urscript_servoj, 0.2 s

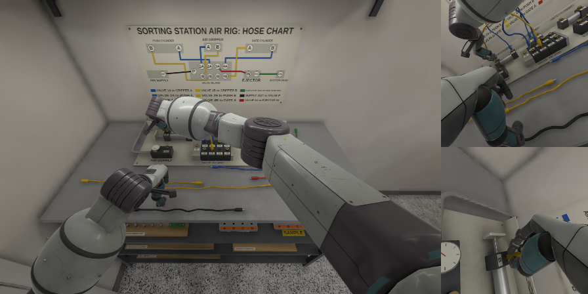R joints 80 -7 -86 51 35 -50 21, 847 289 83, 34 -23 -91, 68 73 7, 0, tips 20 49 152, 34 71 154, 8 67 153. L joints 8 34 -17 140 10 -93 40, 464 208 88, 5 0 -100, -99 -9 -5, 35, tips 23 -20 140, 23 -96 142, 9 -54 93. Torso joints 562. Base. Head 0 45. Camera 114 -1 665, 71 0 -70, 0 -100 0
servoj([1.3937, -0.1273, -1.5087, 0.8966, 0.6192, -0.8696, 0.3646]) # right
rq_move(255) # right
set_thumb([0.020, 0.049, 0.152]) # right
set_index([0.034, 0.071, 0.154]) # right
set_middle([0.008, 0.067, 0.153]) # right
servoj([0.1353, 0.5871, -0.2887, 2.4500, 0.1760, -1.6189, 0.6903]) # left
rq_move(180) # left
set_thumb([0.023, -0.020, 0.140]) # left
set_index([0.023, -0.096, 0.142]) # left
set_middle([0.009, -0.054, 0.093]) # left
set_torso([0.562])
set_base([0.000, 0.000, 0.0000])
set_head([-0.0011, 0.7846])

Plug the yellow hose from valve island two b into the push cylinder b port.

servoj([1.3881, -0.1339, -1.5108, 0.8695, 0.6263, -0.8551, 0.3493]) # right
set_thumb([0.024, 0.068, 0.145]) # right
set_index([0.032, 0.063, 0.152]) # right
set_middle([0.008, 0.060, 0.150]) # right
servoj([0.1444, 0.5866, -0.2865, 2.4478, 0.1801, -1.6210, 0.6884]) # left
set_thumb([0.022, -0.020, 0.140]) # left
set_index([0.023, -0.097, 0.141]) # left
set_torso([0.561])
set_base([0.000, 0.000, 0.0001])
